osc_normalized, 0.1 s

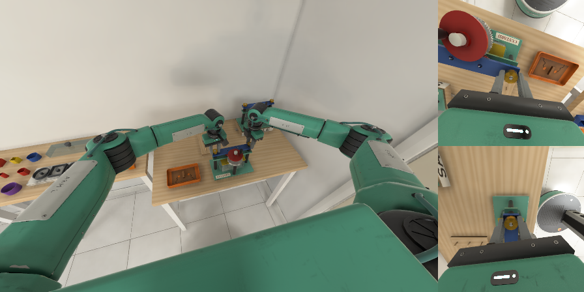R 621 -318 985, -1 1 -100, -98 -20 0, 29. L 618 -117 986, -1 0 -100, -14 99 0, 28. Base. Camera 134 -22 1586, 64 -16 -75, -24 -97 0

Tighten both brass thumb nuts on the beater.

[0.000, 0.000, 0.000, 0.000, 0.000, -0.167, 0.65, 0.000, 0.000, 0.000, 0.000, 0.000, 0.000, 1.00, 0.000, 0.000, 0.000]
